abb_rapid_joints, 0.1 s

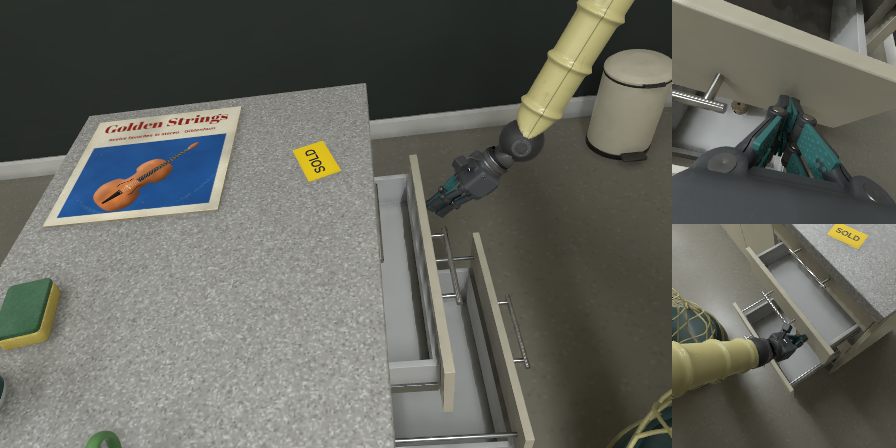R joints 120 12 21 110 -28 21 -22, 786 -14 469, 51 50 -70, 71 -71 1, 0. Torso joints 463. Camera 273 671 1295, 56 -43 -71, -70 -70 -13
MoveAbsJ [120.4,11.9,20.7,109.8,-28.1,20.6,-22.2], vmax, fine, tool0;
g_MoveTo 0.0;
Set_torso [462.6];

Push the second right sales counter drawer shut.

MoveAbsJ [119.6,10.7,21.6,107.5,-27.6,19.4,-21.6], vmax, fine, tool0;
